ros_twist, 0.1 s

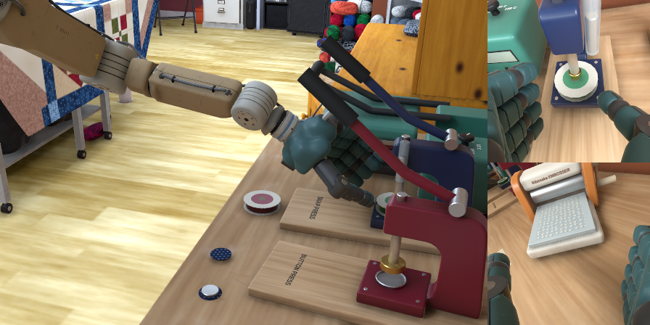R 648 -276 110, 36 85 -40, 81 -49 -31, 156, tips 0 -96 181, 43 93 184, 14 93 184, -14 93 184, -43 93 184. L 567 649 95, 79 29 -55, 23 -96 -17, 78, tips 0 53 180, 43 -50 184, 14 -50 184, -14 -50 184, -43 -50 184. Camera 817 -378 609, -41 81 -42, 89 45 0

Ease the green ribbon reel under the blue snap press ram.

right_twist: {linear: {x: -0.003, y: 0.000, z: 0.002}, angular: {x: 0.00, y: 0.00, z: 0.00}}
right_gripper: {position: 0.156}
right_thumb: {thumb_x: 0.000, thumb_y: 0.000, thumb_z: 0.000}
right_index: {index_x: 0.000, index_y: 0.000, index_z: 0.000}
right_middle: {middle_x: 0.000, middle_y: 0.000, middle_z: 0.000}
right_ring: {ring_x: 0.000, ring_y: 0.000, ring_z: 0.000}
right_little: {little_x: 0.000, little_y: 0.000, little_z: 0.000}
left_twist: {linear: {x: -0.194, y: 0.011, z: 0.042}, angular: {x: 0.13, y: 0.09, z: -0.04}}
left_gripper: {position: 0.079}
left_thumb: {thumb_x: 0.000, thumb_y: 0.000, thumb_z: 0.000}
left_index: {index_x: 0.000, index_y: 0.000, index_z: 0.000}
left_middle: {middle_x: 0.000, middle_y: 0.000, middle_z: 0.000}
left_ring: {ring_x: 0.000, ring_y: 0.000, ring_z: 0.000}
left_little: {little_x: 0.000, little_y: 0.000, little_z: 0.000}
